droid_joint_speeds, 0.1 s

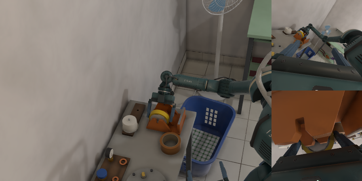R joints 30 40 -5 65 -95 92 99, 520 -355 68, 21 71 -67, -96 30 1, 110. L joints 7 43 -3 129 -61 62 -32, 343 106 292, 7 -100 -7, -94 -9 32, 110. Torso joints 408. Base. Camera 461 837 1408, 10 -72 -69, -99 -5 -9

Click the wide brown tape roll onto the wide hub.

[0.08, 0.00, 0.22, 0.15, -0.16, 0.30, 0.08, 0.00, 0.02, 0.00, 0.00, 0.00, 0.00, 0.00, 0.02, 0.00, -0.006, 0.000, 0.000, 0.00]
